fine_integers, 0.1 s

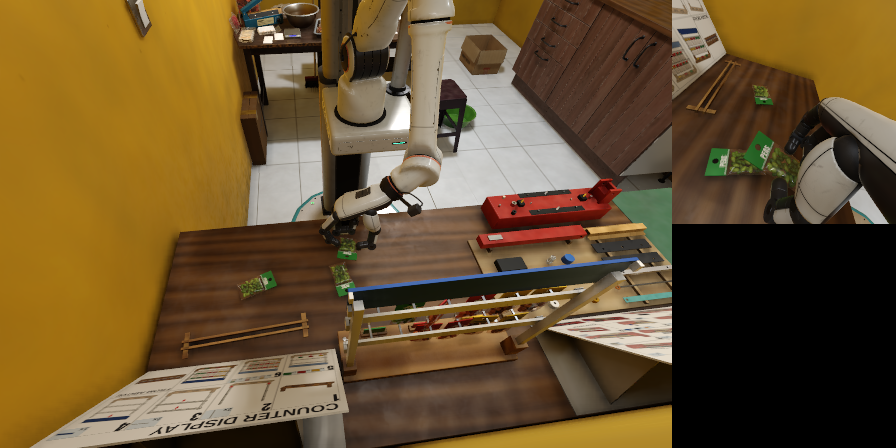R 498 -106 51, 27 -16 -95, -25 -96 9, 24, tips 24 34 155, 24 97 157, 9 62 91, -14 58 82, -31 58 74. Base. Camera 940 -200 743, -60 9 -79, 13 99 1
49801,-10627,5084,29625,-3568,4387,2367,2351,3435,15459,2396,9687,15668,908,6176,9139,-1381,5826,8154,-3052,5833,7355,0,0,0

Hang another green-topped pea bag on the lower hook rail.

55558,-9638,6860,28655,-2422,8028,922,2391,4010,15287,2495,9024,15467,907,6376,8939,-1481,6026,7954,-3031,5872,7245,-4,-8,1
